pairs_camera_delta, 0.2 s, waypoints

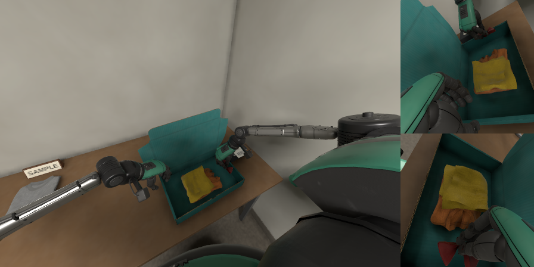R 129 166 696, 22 71 67, -97 25 5, 0, tips 14 39 126, 25 50 126, 5 53 127, -10 42 56, -22 41 51. L -154 195 528, -1 74 67, -63 52 -58, 31, tips 15 -24 124, 21 -70 125, 4 -70 125, -12 -71 121, -28 -72 109. Base. Head -26 41. Camera 689, 0 -75 -66

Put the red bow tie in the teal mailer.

R: position x=-3 y=+5 z=+6 rotation rx=+0.3 ry=-2.1 rz=-1.9 thumb thumb_x=+3 thumb_y=+19 thumb_z=-6 index index_x=-3 index_y=-8 index_z=-3 middle middle_x=+0 middle_y=-10 middle_z=-5 ring ring_x=-1 ring_y=+0 ring_z=+1 little little_x=+0 little_y=+0 little_z=+0 | L: grip=-1 thumb thumb_x=+0 thumb_y=+0 thumb_z=+0 index index_x=+0 index_y=-1 index_z=+0 middle middle_x=+0 middle_y=+0 middle_z=+0 ring ring_x=+0 ring_y=+1 ring_z=+0 little little_x=+0 little_y=+0 little_z=+0 | base forward=+0 left=+0 turn_left=+0.0
